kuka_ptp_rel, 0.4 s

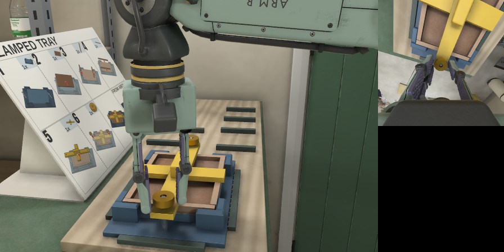R joints -46 113 90 80 68 94 -122, 794 40 87, 0 0 -100, -100 5 0, 35. Torso joints 586. Base. Camera 839 457 326, -18 -93 -33, -98 20 -2

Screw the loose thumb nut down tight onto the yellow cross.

PTP_REL {A1 0.16, A2 1.66, A3 2.13, A4 -0.27, A5 -1.93, A6 -1.41, A7 -38.22}
GRIP(21.6)
